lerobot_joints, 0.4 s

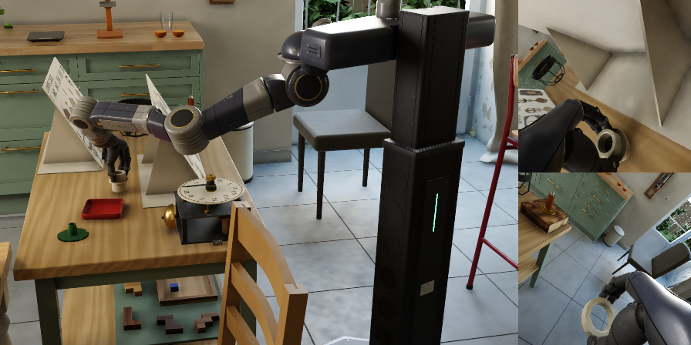R joints 30 98 -87 108 62 -95 96, 484 -99 1002, 0 0 -100, 94 -34 0, 53, tips 15 11 124, 24 79 125, 6 79 125, -10 43 56, -22 42 51. L joints 64 71 -63 34 95 -85 -86, 510 527 853, 0 0 -100, -64 77 0, 33, tips 15 -21 124, 24 -69 125, 6 -69 125, -10 -40 63, -21 -39 57. Torso joints 548. Base. Camera -1232 1202 1576, 78 -51 -36, -55 -84 1
{"right_j1.pos": 29.6, "right_j2.pos": 98.4, "right_j3.pos": -86.8, "right_j4.pos": 107.7, "right_j5.pos": 62.1, "right_j6.pos": -95.3, "right_j7.pos": 96.0, "right_grip.pos": 55, "right_thumb_x.pos": 15.0, "right_thumb_y.pos": 10.9, "right_thumb_z.pos": 124.5, "right_index_x.pos": 24.0, "right_index_y.pos": 78.7, "right_index_z.pos": 125.3, "right_middle_x.pos": 6.0, "right_middle_y.pos": 78.8, "right_middle_z.pos": 125.2, "right_ring_x.pos": -9.9, "right_ring_y.pos": 42.7, "right_ring_z.pos": 55.6, "right_little_x.pos": -22.1, "right_little_y.pos": 41.9, "right_little_z.pos": 50.5, "left_j1.pos": 63.9, "left_j2.pos": 70.9, "left_j3.pos": -63.2, "left_j4.pos": 34.1, "left_j5.pos": 94.6, "left_j6.pos": -85.0, "left_j7.pos": -86.5, "left_grip.pos": 35, "left_thumb_x.pos": 14.8, "left_thumb_y.pos": -20.9, "left_thumb_z.pos": 124.3, "left_index_x.pos": 24.3, "left_index_y.pos": -69.1, "left_index_z.pos": 125.5, "left_middle_x.pos": 6.4, "left_middle_y.pos": -69.2, "left_middle_z.pos": 124.8, "left_ring_x.pos": -9.8, "left_ring_y.pos": -40.1, "left_ring_z.pos": 62.5, "left_little_x.pos": -20.9, "left_little_y.pos": -39.2, "left_little_z.pos": 56.6, "t1.pos": 547.7, "forward.pos": 0.0, "left.pos": 0.0, "turn_left.pos": 0.0}

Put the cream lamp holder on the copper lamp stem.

{"right_j1.pos": 29.7, "right_j2.pos": 98.3, "right_j3.pos": -86.9, "right_j4.pos": 107.8, "right_j5.pos": 62.1, "right_j6.pos": -95.2, "right_j7.pos": 96.1, "right_grip.pos": 39, "right_thumb_x.pos": 16.1, "right_thumb_y.pos": 33.1, "right_thumb_z.pos": 121.4, "right_index_x.pos": 22.7, "right_index_y.pos": 65.7, "right_index_z.pos": 123.5, "right_middle_x.pos": 6.0, "right_middle_y.pos": 67.7, "right_middle_z.pos": 123.1, "right_ring_x.pos": -10.7, "right_ring_y.pos": 43.5, "right_ring_z.pos": 55.6, "right_little_x.pos": -21.5, "right_little_y.pos": 41.1, "right_little_z.pos": 51.0, "left_j1.pos": 65.7, "left_j2.pos": 77.6, "left_j3.pos": -62.3, "left_j4.pos": 38.7, "left_j5.pos": 97.5, "left_j6.pos": -92.3, "left_j7.pos": -81.8, "left_grip.pos": 19, "left_thumb_x.pos": 16.9, "left_thumb_y.pos": -44.4, "left_thumb_z.pos": 118.2, "left_index_x.pos": 21.9, "left_index_y.pos": -56.3, "left_index_z.pos": 121.7, "left_middle_x.pos": 6.3, "left_middle_y.pos": -60.1, "left_middle_z.pos": 121.7, "left_ring_x.pos": -9.7, "left_ring_y.pos": -41.0, "left_ring_z.pos": 57.6, "left_little_x.pos": -20.6, "left_little_y.pos": -39.3, "left_little_z.pos": 52.9, "t1.pos": 548.1, "forward.pos": 0.0, "left.pos": -0.1, "turn_left.pos": 0.0}
